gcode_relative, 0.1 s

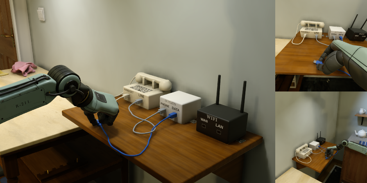R 536 28 18, 22 45 -87, 90 -44 0, 2, tips 20 41 147, 21 71 149, 8 54 76, -14 52 68. Camera -55 -674 424, 71 63 -32, 66 -75 -1

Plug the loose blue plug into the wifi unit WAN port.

G91 G1 X0.4 Y-0.9 Z3.2 A0.0 B0.0 C0.0 S0.0
